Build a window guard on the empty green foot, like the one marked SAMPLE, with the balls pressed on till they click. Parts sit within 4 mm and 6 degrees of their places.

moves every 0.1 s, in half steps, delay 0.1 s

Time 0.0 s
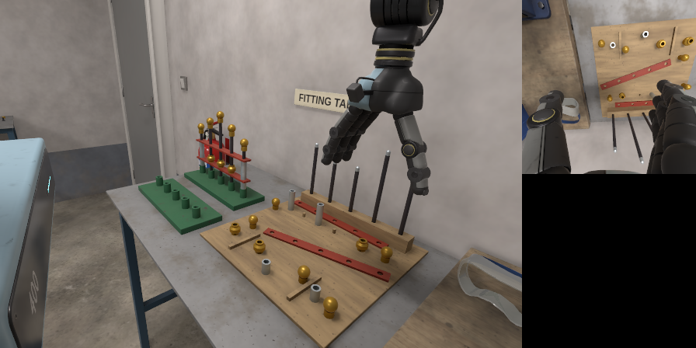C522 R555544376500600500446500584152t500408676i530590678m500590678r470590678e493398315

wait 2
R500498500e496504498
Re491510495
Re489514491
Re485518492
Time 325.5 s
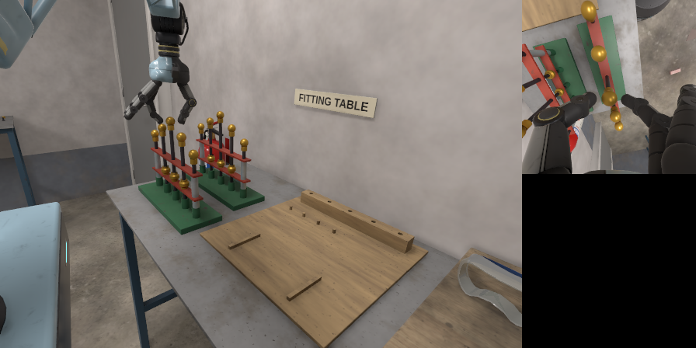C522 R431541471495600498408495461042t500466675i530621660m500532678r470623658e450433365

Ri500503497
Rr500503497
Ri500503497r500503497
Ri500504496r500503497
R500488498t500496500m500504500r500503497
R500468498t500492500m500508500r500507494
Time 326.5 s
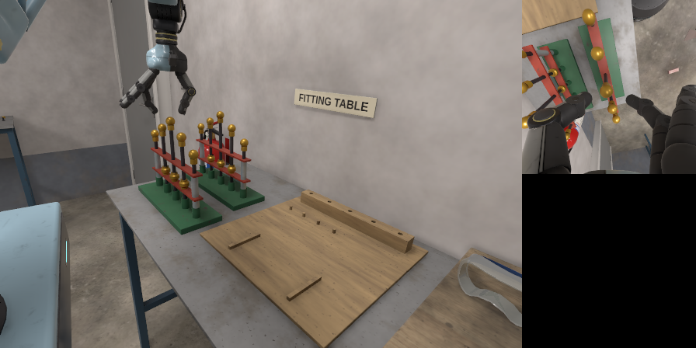C522 R429532470495600498408495461062t500457675i530621660m500542678r470624658e449430361

R443450452
R456466463
R473480477i500503497
R489492491
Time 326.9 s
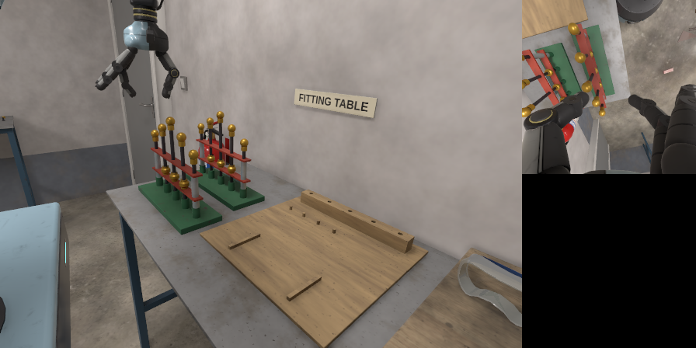C522 R419520461495600499408495461069t500453675i530620661m500545678r470625657e444423352

R498498498i500503497
Ri500503497
Ri500506494
hold
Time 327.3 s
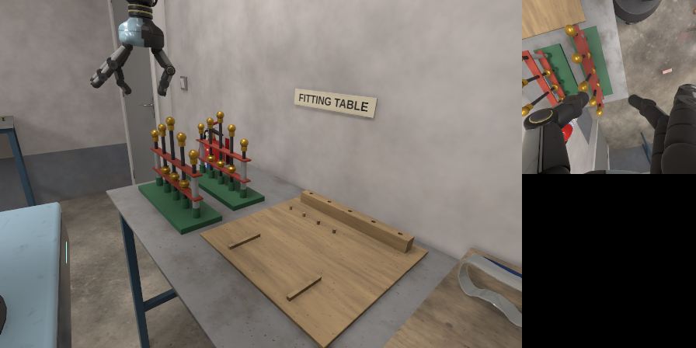C522 R417519460495600498408495461069t500452675i530618663m500545678r470625657e443422351

hold
hold
hold
hold
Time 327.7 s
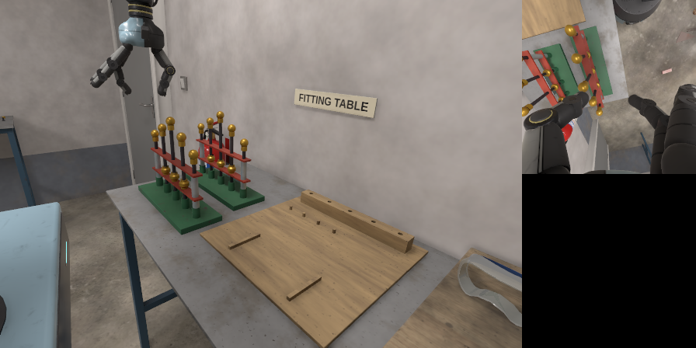C522 R417519460495600498408495461069t500452675i530619662m500545678r470625657e443422351

hold
hold
hold
hold
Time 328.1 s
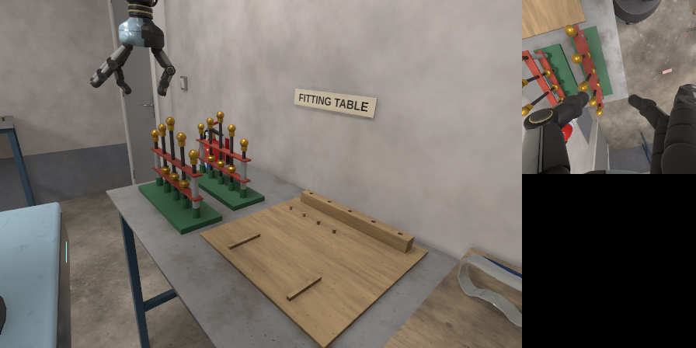C522 R417519460495600498408495461069t500452675i530619662m500545678r470625657e443422351

done
